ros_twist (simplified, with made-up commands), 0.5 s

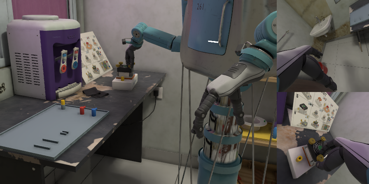R 131 -613 841, 0 0 -100, -12 -99 0, 27, tips 15 26 124, 24 68 125, 6 68 125. L 350 340 921, 0 0 -100, -100 0 0, 96, tips 15 12 123, 21 -106 124, 4 -106 125. Base. Camera 740 742 1163, -42 -86 -31, -90 43 2

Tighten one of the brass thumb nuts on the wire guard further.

right_twist: {linear: {x: 0.002, y: -0.007, z: 0.024}, angular: {x: 0.00, y: -0.01, z: 0.05}}
right_gripper: {position: 0.030}
right_thumb: {thumb_x: 0.000, thumb_y: -0.004, thumb_z: 0.000}
right_index: {index_x: 0.000, index_y: 0.004, index_z: 0.000}
right_middle: {middle_x: 0.000, middle_y: 0.004, middle_z: 0.000}
left_twist: {linear: {x: 0.000, y: 0.000, z: 0.000}, angular: {x: 0.00, y: 0.00, z: 0.00}}
left_gripper: {position: 0.096}
left_thumb: {thumb_x: 0.000, thumb_y: 0.000, thumb_z: 0.000}
left_index: {index_x: 0.000, index_y: 0.000, index_z: 0.000}
left_middle: {middle_x: 0.000, middle_y: 0.000, middle_z: 0.000}
cmd_vel: {linear: {x: 0.000, y: 0.000}, angular: {z: 0.000}}
